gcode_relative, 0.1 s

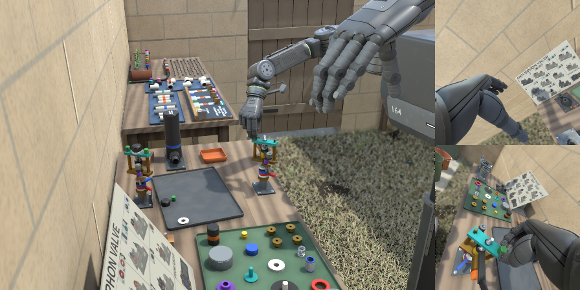R 379 -375 1041, -1 1 -100, 66 75 0, 10, tips 12 26 105, 20 51 105, 6 47 105, -8 35 50, -18 34 45. L 542 339 1389, 0 0 -100, -100 0 0, 81, tips 13 10 103, 18 -89 104, 3 -90 105, -11 -90 102, -24 -88 86. Base. Camera 814 705 1522, -25 -88 -40, -96 29 -3

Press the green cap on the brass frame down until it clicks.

T1 G91 G1 X0.0 Y0.0 Z0.0 A0.0 B0.0 C0.0 S15.7
T1 M100 (thumb) 0.5 -2.5 0.0
T1 M100 (index) 0.1 2.6 -0.1
T1 M100 (middle) 0.0 4.7 -0.2
